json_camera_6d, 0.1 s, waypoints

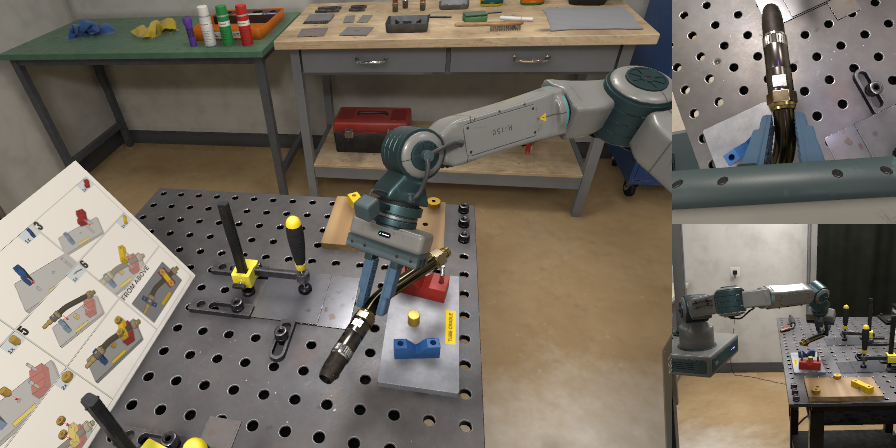R 55 116 662, -23 96 17, -84 -28 47, 22. Base. Camera 626, -8 -78 -62
{"arm": {"position": [0.055, 0.116, 0.662], "rotation": [-0.495, 0.040, -0.868, -0.839, -0.282, 0.466], "gripper": 0.022}, "base": [0.000, 0.000, 0.000]}

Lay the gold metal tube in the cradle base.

{"arm": {"position": [0.088, 0.102, 0.675], "rotation": [-0.309, 0.088, -0.947, -0.945, -0.137, 0.296], "gripper": 0.000}, "base": [0.000, 0.000, 0.000]}
